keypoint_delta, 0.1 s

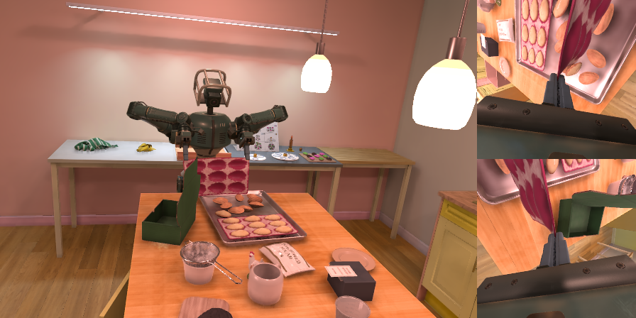R -215 497 1665, 16 81 -56, 20 -58 -79, 1. L 86 492 1742, 14 81 -57, -21 59 78, 2. Base. Camera 730, 2 28 96, 100 -8 0

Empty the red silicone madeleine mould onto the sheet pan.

R447502486496497495494503502 L449502486503497497501503504 B500500500
